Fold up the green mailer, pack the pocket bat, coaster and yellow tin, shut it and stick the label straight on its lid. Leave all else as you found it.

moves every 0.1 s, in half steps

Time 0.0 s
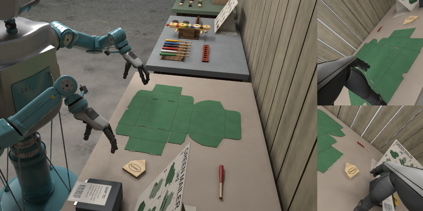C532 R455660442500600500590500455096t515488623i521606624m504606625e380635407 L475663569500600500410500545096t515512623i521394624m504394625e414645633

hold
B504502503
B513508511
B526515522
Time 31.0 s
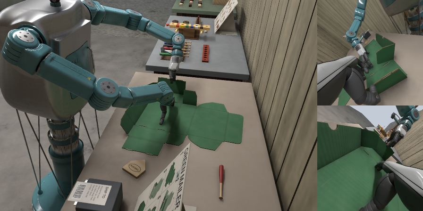C532 R514696539503600502530497595096t514463605i521629607m504631608e456629471 L522677590499599488512512599025t516480605i516423607m506457574e467612643

Lt499503501
Lt499503500
R493536496t501507505
hold
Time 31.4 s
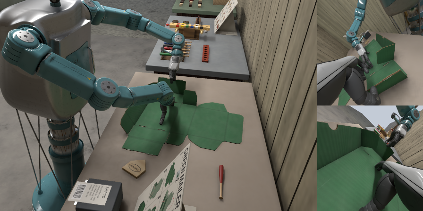C532 R514696539503600502530497595096t514463605i521629607m504631608e456629471 L522677590499599488512512599028t516483607i516423607m506457574e467612643

Rt502507505 L503506503t500501500
L509508523
L516510555499500502500
L520530569492498501500e508510491
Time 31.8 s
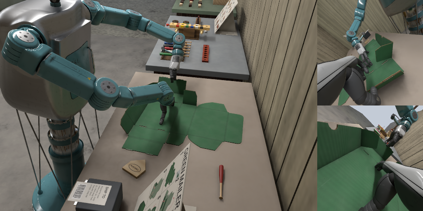C532 R514696539503600502530497595096t515463605i521629607m504631608e456629471 L524678595499599488512512599029t516484607i516423607m506457574e467612643

Rm501490506 L522558568483498501500
L515572544483498501500
L505572512487498503500t500499500
L497548482493500502500
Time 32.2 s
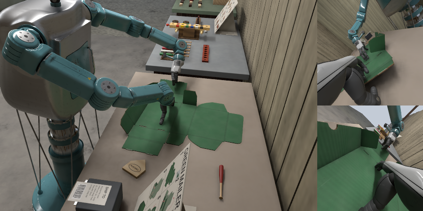C532 R514696539503600502530497595096t515463605i521629607m504630608e456629471 L526690604498597477510523597029t516484607i516423607m506457574e471620634

L491518458
L489476451494500500500
Rt501507506 L490438455489500501500
L490418455485500503500t501500500e479464540
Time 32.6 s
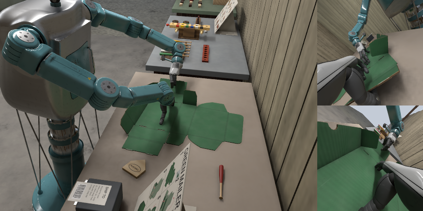C532 R514696539503600502530497595096t515463605i521629607m504630608e456629471 L523686595497596472511528595028t515483607i516423607m506457574e468619638

L488416448483500501500
L486422439483500501500
Rt500507506 L484430432482500503500
L481442424482500503500
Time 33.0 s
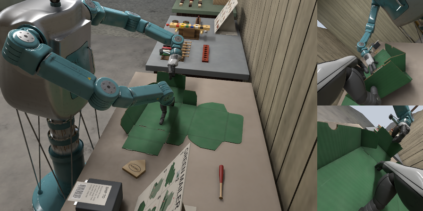C532 R514696539502600502530497595096t515463605i521629607m504630608e456629471 L520669582496592461510539592029t516483607i516423607m506457574e465614644

Rm501491506 L477456415480500502500t500500499
L478472417482500503500e504504495
Rt501508506 L482486428483502504500t501498499
L496494476t501498499
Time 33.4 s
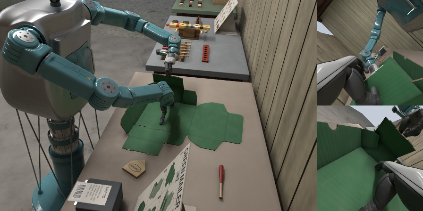C532 R514696539502600502530497595096t515463605i521629607m504631608e456629471 L515661565495587451510549586029t516483607i516423607m506456575e465614644

L515494541502504501500t500499499
L529500587508504499500
L531510599
L528518591503502500500
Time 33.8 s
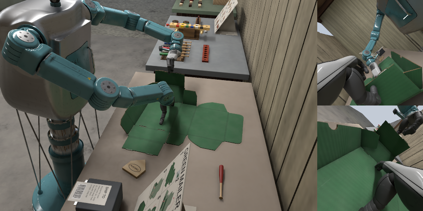C532 R514696539502600502530497595096t515463605i521629607m504631608e456629471 L519661578494588453512547587027t516482606i516423607m506457575e465613645

L522520573t500501500
L519516549
Rm501490507 L512512529
L508508515
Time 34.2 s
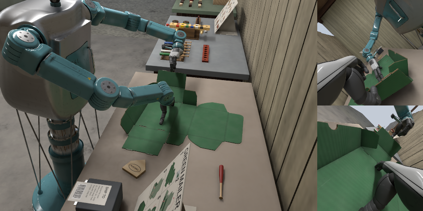C532 R514696539502600502530497595096t515463605i521629607m504631608e456629471 L522663590494588453513547587028t516483606i516423607m506457575e466614643

hold
hold
R493532496 L503498500
R496514499 L501472496504498501500t499506506i499494506e494476516
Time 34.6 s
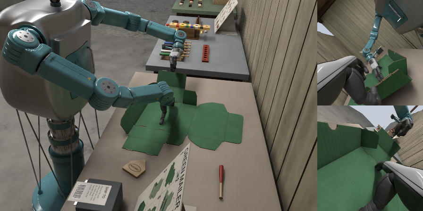C532 R514696539502600502530497595096t515463605i521629607m504631608e456629471 L522663590494588454513547587028t516483606i516423607m506457575e466614643

R498490499e510484498 L501448490510496501500t499510513i499488515
R498464499e514474486 L494454479521492500500t499514516i499484516
R498440499t501503503m500493503e515468476 L486476467531490497500t499517512i500483511
R497418500t500496498m499505496e516462469 L484492460537488497500t500516506
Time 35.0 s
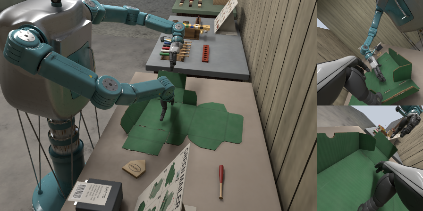C532 R514689538501600500529499596096t516470610i521629607m505621614e458625467 L521656587496594467509534594051t515497622i515405624m506457575e463606649

R494408498500502500500t499494496m499508494e515458463 L487500460535488498500i501493501
R485408487503508500500m500508495e509462445 L487504463533490499500
R472418471503514500500m500505497 L487502468530490499500
R456440453505526497500 L491502479518494500500
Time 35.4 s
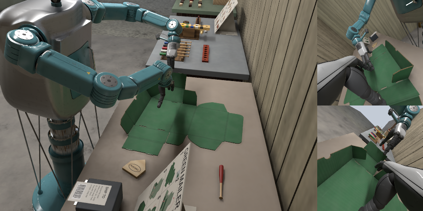C532 R511670536502600501535498594096t515464607i521629607m504629609e460617456 L518656580499600490501510600065t516508624i515398625m506457575e464602649

R441460440508536496500 L498500490506498500500
R430472434511540496500
R431474437511540496500
R440478447510534498500
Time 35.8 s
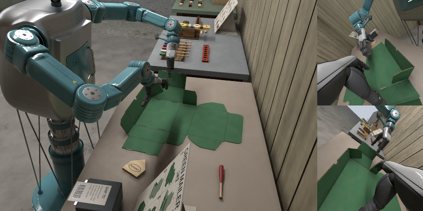C532 R498663522507600507558491581096t515464606i521629607m504630608e449618434 L518656579500600493501507600066t516508624i515398625m506457575e465602648

R454482459507526498500
R471492473504516498500
R485496487503510500500
R494500495
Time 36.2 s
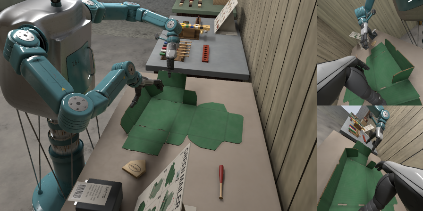C532 R491660516510599510569486571096t515464606i521629607m504630608e442620427 L518656579500600493501507600066t516508624i515398625m506457575e465602648

hold
R500502500
hold
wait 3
L497500500
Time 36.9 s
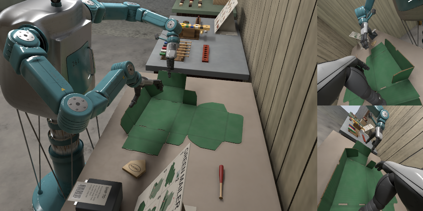C532 R491660516509599510569486571096t515464606i521629607m504630608e442620427 L518656579500600493501507600066t516508624i515398625m506457575e465602648

hold
R500500500
hold
L500500500
hold
Ri500499501m500499501
Rt500504505i498494507m499481507
Rt503511511i496486513m500442501
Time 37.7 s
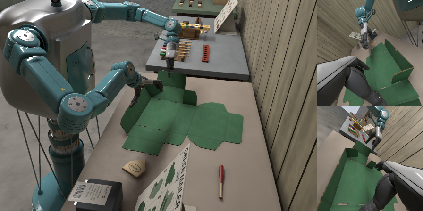C532 R491660516509599510569486571096t515465607i521628608m504627610e442620427 L517656579500600493501507600066t516508624i515398625m506457575e464602649

Rt499520514i495481514m501421478
Rt501519512i496480511m502435462
Rt502514507i498487506
Rt501507503
